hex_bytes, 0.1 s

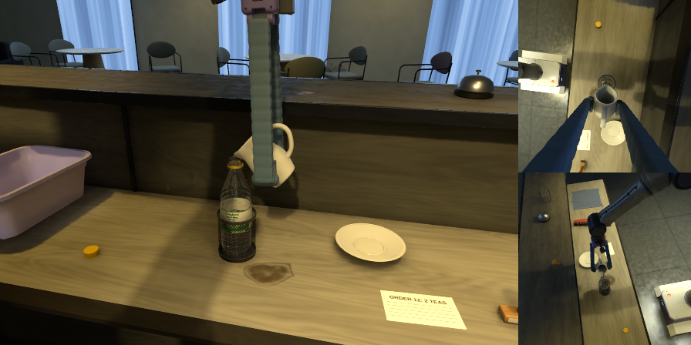R 24 256 656, 6 100 -1, 21 0 98, 73. Camera 1219, 0 39 92, 100 -1 0

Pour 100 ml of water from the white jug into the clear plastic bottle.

8028017F67FE7D4802A9D
